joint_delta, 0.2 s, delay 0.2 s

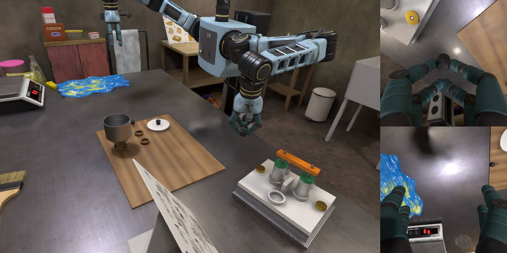R joints 124 30 -108 74 -62 98 132, 525 -169 334, 0 0 -100, 0 100 0, 112, tips 19 -66 131, 19 66 131, -19 66 131, -19 -66 131. L joints 72 131 -75 120 -71 94 -39, 191 503 185, -12 -17 -98, 86 -50 -2, 15, tips 19 15 129, 19 -16 131, -19 -5 130, -19 4 131. Torso joints 678. Base. Camera 587 1038 578, -31 -79 -53, -94 34 4

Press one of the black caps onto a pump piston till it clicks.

R499500500501499499500500 L492512519318512554511485t500473485i500544467m500540464r500460463
